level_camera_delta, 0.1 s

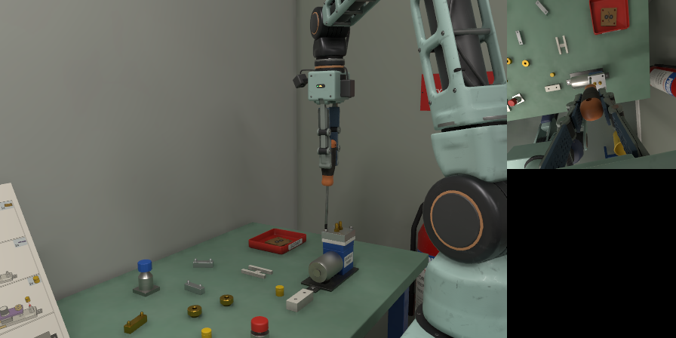R 162 136 974, 0 100 0, 51 0 86, 30. Base. Camera 402, 0 16 99, 100 2 0

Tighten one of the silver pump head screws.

R498504498500551500491 B500500500
